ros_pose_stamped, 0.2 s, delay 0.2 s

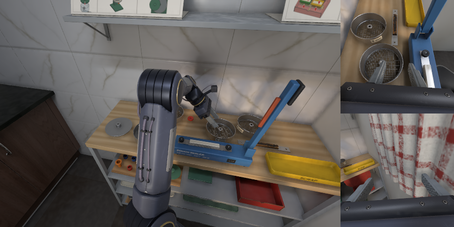R 234 -432 1105, 96 9 -28, 9 -100 -1, 110. L 519 351 979, 40 -55 -73, -81 -58 0, 50. Base. Head 52 40. Camera 24 67 1467, 47 60 -64, 79 -62 0
right_pose: {position: {x: 0.2339, y: -0.4324, z: 1.1046}, orientation: {x: -0.800, y: -0.031, z: -0.599, w: 0.030}}
right_gripper: {position: 0.1100}
left_pose: {position: {x: 0.5193, y: 0.3512, z: 0.9787}, orientation: {x: 0.827, y: -0.424, z: 0.328, w: 0.167}}
left_gripper: {position: 0.0498}
base: {forward: 0.0000, left: 0.0000, turn_left: 0.000}
head: {pan: 0.904, tilt: 0.698}

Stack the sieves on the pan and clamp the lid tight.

right_pose: {position: {x: 0.2343, y: -0.4323, z: 1.1045}, orientation: {x: -0.799, y: -0.031, z: -0.599, w: 0.030}}
left_pose: {position: {x: 0.5562, y: 0.3783, z: 0.9320}, orientation: {x: 0.862, y: -0.388, z: 0.298, w: 0.134}}
base: {forward: 0.0000, left: -0.0001, turn_left: 0.000}
head: {pan: 0.902, tilt: 0.698}
